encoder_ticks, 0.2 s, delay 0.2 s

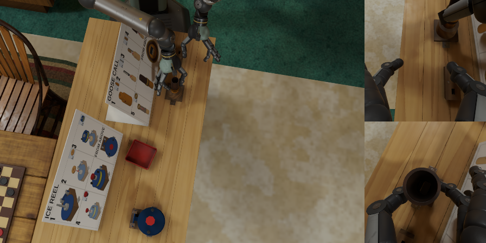R joints 78 4 -86 67 -62 -38 -142, 704 66 86, 56 9 -82, 22 -98 4, 37, tips 0 -30 145, 23 78 145, 0 24 147, -23 77 146. L joints 71 55 -83 120 -52 -43 -153, 590 173 112, 65 -17 -74, -31 -95 -5, 75, tips 0 47 145, 23 -102 129, 0 -46 147, -23 -102 129. Torso joints 743. Base. Camera 1310 -23 1650, -27 6 -96, 12 99 3
2935,2093,1065,2808,1344,1614,428,37,0,-30,145,23,78,145,0,24,147,-23,77,146,2853,2670,1102,3418,1458,1560,312,75,0,47,145,23,-102,129,0,-46,147,-23,-102,129,743,0,0,2048

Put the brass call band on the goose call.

2935,2092,1065,2808,1343,1614,429,51,0,-40,145,23,86,141,0,34,147,-23,85,141,2853,2670,1102,3418,1457,1560,312,75,0,47,145,23,-102,130,0,-46,147,-23,-102,130,743,0,0,2048
